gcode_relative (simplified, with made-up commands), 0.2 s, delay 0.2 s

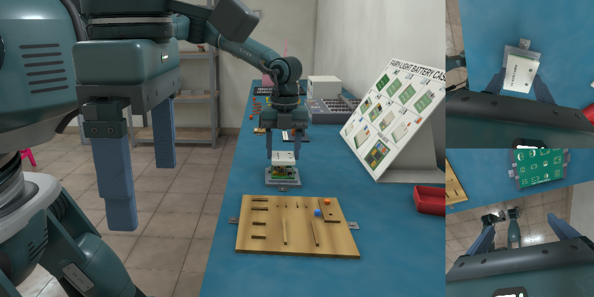R 331 -252 1045, 0 0 -100, 0 -100 0, 110. L 487 310 866, 1 0 -100, 100 -2 1, 56. Base. Camera 432 -526 1172, -11 94 -33, 99 11 -2

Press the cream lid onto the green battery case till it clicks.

T2 G91 G1 X-0.4 Y0.4 Z-1.2 A0.0 B0.0 C0.0 S50.1
